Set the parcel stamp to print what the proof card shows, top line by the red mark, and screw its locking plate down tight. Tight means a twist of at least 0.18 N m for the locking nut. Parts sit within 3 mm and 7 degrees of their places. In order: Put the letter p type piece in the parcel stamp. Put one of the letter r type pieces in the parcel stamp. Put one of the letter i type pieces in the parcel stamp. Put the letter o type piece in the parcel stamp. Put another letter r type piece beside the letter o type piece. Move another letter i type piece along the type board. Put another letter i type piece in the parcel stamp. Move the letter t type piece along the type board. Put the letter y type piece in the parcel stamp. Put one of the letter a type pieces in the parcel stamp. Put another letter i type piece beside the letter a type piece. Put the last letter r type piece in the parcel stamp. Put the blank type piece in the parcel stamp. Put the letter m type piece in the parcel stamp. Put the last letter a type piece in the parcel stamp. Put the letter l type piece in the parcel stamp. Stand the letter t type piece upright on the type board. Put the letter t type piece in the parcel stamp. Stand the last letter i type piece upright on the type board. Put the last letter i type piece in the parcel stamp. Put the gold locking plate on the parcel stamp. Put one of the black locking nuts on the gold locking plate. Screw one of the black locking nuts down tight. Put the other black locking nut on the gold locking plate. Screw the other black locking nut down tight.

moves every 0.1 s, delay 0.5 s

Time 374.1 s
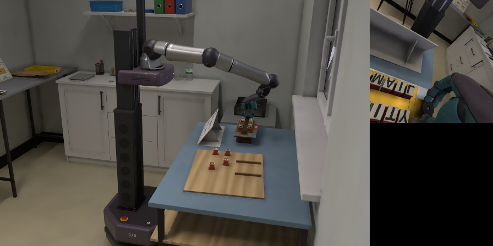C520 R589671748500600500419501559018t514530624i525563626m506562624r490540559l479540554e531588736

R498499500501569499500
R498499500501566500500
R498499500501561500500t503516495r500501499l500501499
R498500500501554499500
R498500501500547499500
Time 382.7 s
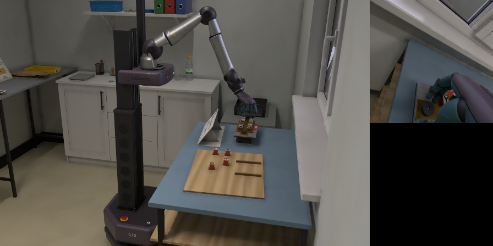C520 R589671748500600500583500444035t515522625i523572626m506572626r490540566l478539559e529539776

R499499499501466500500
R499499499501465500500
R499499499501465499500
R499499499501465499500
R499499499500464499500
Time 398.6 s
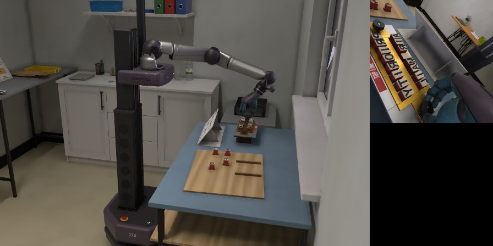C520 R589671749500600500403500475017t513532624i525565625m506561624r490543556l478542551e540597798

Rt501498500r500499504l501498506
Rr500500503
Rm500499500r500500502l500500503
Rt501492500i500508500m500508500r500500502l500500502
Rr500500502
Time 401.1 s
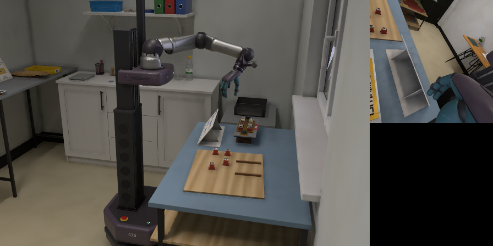C520 R562642754501600501413501451052t515513624i524580625m507580625r490540566l478539559e523580833

hold
hold
hold
hold
hold
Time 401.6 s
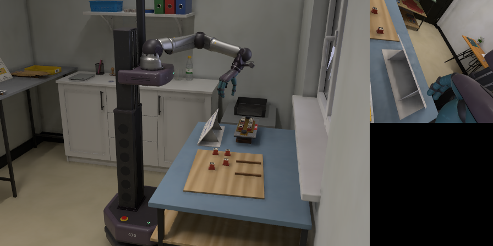C520 R560642755500600500413500451052t515513624i524580625m507580625r490540566l478539559e522579834

hold
hold
hold
hold
hold
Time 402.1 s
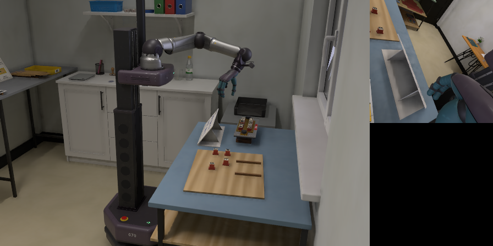C520 R560642755500600500413500451052t515513624i524580625m507580625r490540566l478539559e522580834

done
